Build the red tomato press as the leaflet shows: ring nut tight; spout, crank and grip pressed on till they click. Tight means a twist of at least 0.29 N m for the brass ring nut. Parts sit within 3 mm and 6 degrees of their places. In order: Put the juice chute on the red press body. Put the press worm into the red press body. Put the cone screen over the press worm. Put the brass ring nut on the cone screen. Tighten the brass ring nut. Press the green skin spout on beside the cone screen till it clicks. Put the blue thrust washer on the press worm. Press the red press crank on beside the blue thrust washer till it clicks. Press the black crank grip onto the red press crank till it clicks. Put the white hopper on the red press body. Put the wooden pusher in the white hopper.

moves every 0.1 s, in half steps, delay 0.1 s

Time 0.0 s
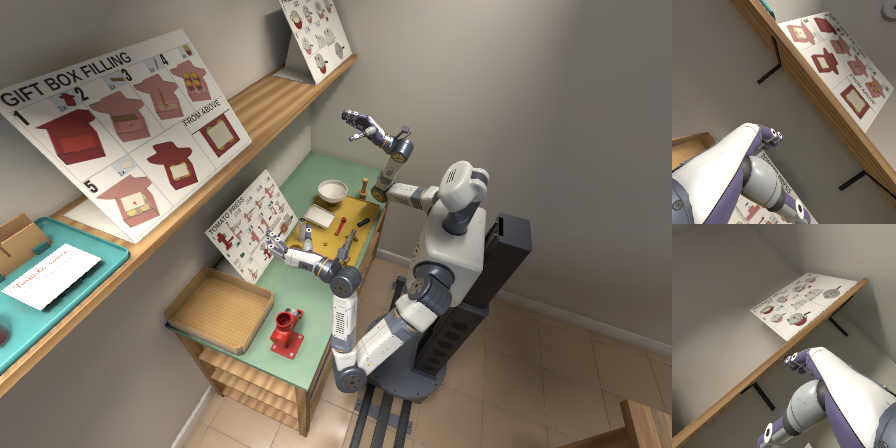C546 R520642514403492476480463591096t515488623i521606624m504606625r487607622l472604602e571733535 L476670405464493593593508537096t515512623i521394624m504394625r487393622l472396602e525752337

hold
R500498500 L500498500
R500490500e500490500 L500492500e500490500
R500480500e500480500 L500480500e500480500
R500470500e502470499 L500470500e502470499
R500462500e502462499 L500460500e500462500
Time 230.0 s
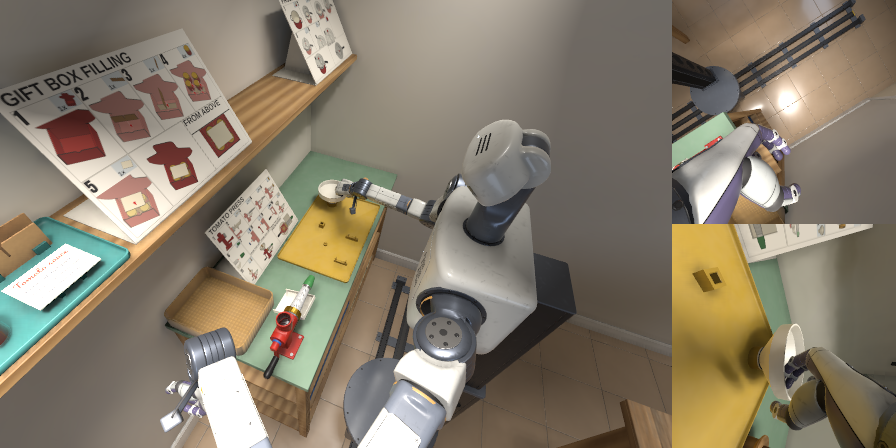C546 R528750544523577560407499536021t515529625i523565625m506565625r490540566l478539560e606700461 L429690300421560512444421526042t516482625i524425625m506425625r490460566l479461559e501640240

Rt500504500i500495500m500495500
Rt500504500i500495500m500495500
Rt500505500i500495500m500495500
Rt500505500i500495500m500495500
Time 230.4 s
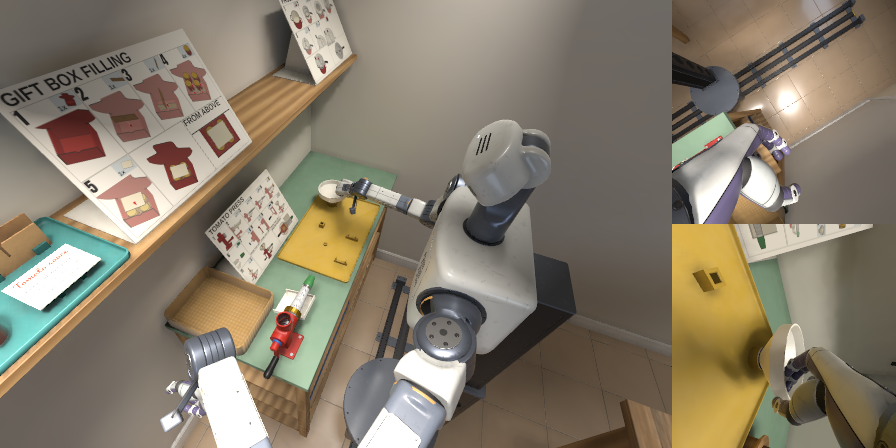C546 R528750544523577560407499536010t515534625i523560625m506559625r490540566l478539560e606700461 L429690300421560512444421526042t516482625i524425625m506425625r490460566l479461559e501640240

Rt500505500i500495500m500495500
Rt500505500i500495500m500495500
R500496500t500505500i500495500m500495500
R500484500t500505498i500498499m500498499
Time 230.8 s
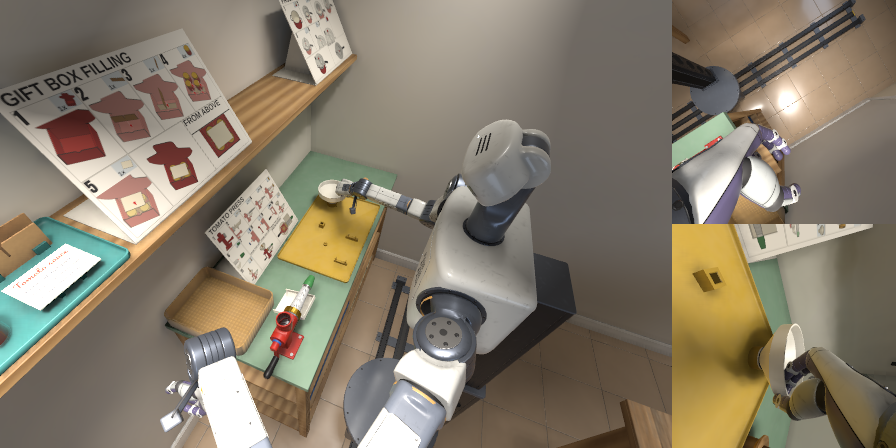C546 R528750544523577560407499536001t515538625i524554626m506554626r490540566l478539560e606700461 L429690300421560512444421526042t516482625i524425625m506425625r490460566l479461559e501640240

R500470500t501511496i499496498m499496497r500500498l501500498
R500456500t502517492i498493496m499493495r500500497
R499446498m499492495l501500497
R498442492t501516494i498491497m500490496r500500497l501500497
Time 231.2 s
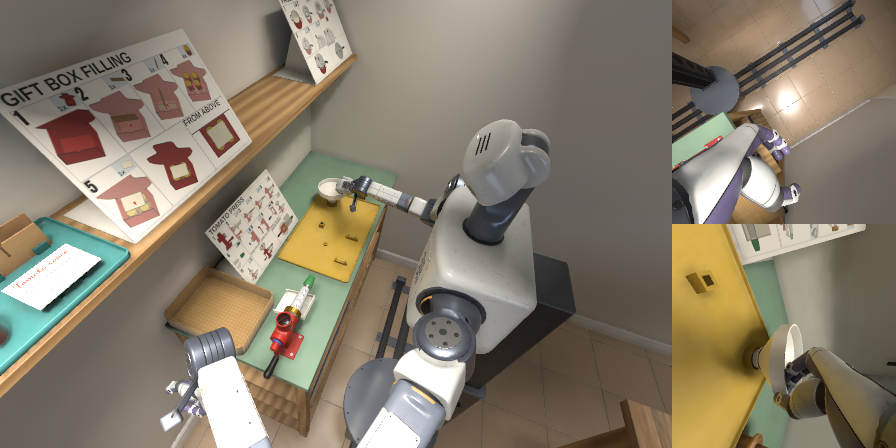C546 R527744544522577560407499536000t515541624i524554625m506554625r490540564l479539558e608699463 L429690300421560512444421526042t516482625i524425625m506425625r490460566l479461559e501640240

R495442476500496500500m500490495r500500497
R487452442498486501500l500500498
R480462408499478503500t503516494i498493497r500500497l500500498
R475470388499476503500
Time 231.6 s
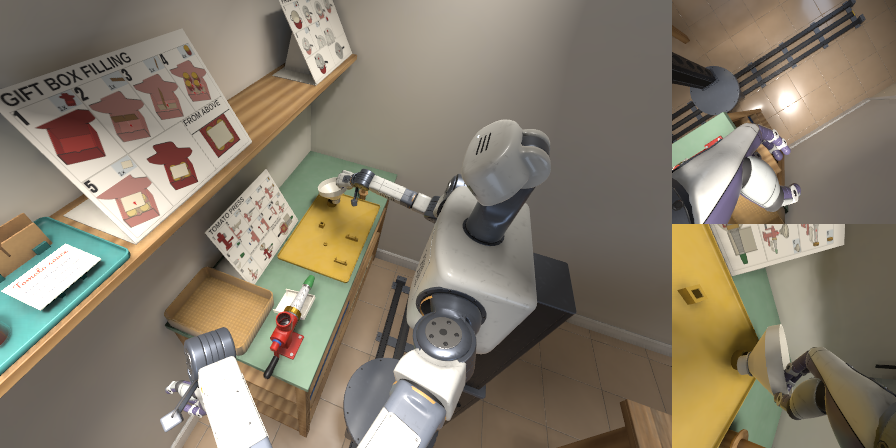C546 R526734537519577561405499531000t514541624i524552625m508555626r490540561l479539555e614697463 L429690300421560512444421526042t516482625i524425625m506425625r490460566l479461559e501640240

R475470383499476503500m498489494r500501497l500501498
R473470384497474504500
R474472386497474504500
R474472386498474505500m498488494r499501498l500501498
